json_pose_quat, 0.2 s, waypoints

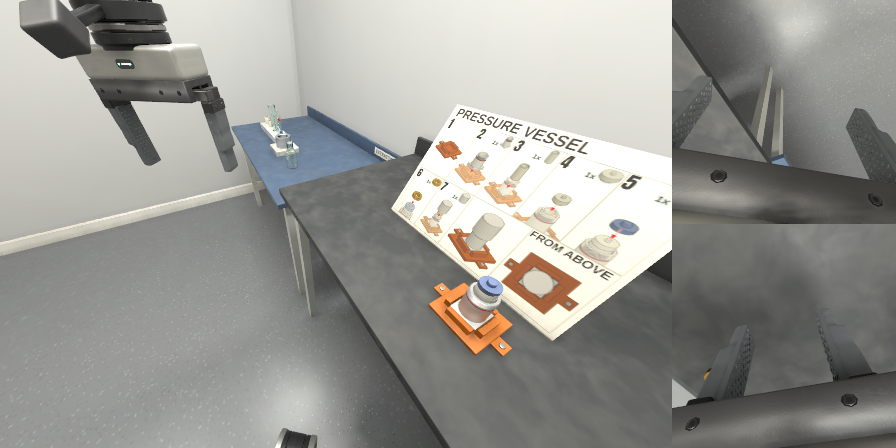R 202 -479 100, 1 -2 -100, 94 35 0, 52. L 379 260 266, 0 0 -100, 0 100 0, 110. Base. Camera 124 14 396, 75 12 -65, 16 -99 0
{"right": {"position": [0.202, -0.479, 0.100], "rotation": [0.012, 0.569, 0.822, -0.007], "gripper": 0.052}, "left": {"position": [0.379, 0.260, 0.266], "rotation": [0.000, 0.001, -1.000, 0.001], "gripper": 0.110}, "base": [0.000, 0.000, 0.000]}

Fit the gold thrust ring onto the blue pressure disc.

{"right": {"position": [0.179, -0.523, 0.090], "rotation": [0.012, 0.587, 0.809, -0.007]}, "left": {"position": [0.379, 0.260, 0.267]}}
